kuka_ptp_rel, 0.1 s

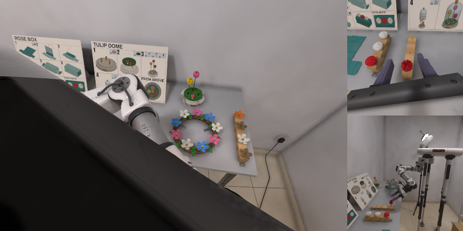R joints -56 94 -107 93 -140 96 108, 291 649 123, 67 52 -53, 66 -74 10, 56. Torso joints 650. Base. Head 34 52. Camera 232 43 635, 51 35 -78, 56 -83 0

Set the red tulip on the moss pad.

PTP_REL {A1 -0.08, A2 -0.28, A3 -0.26, A4 -0.30, A5 -0.26, A6 -0.20, A7 0.11}
GRIP(52.9)
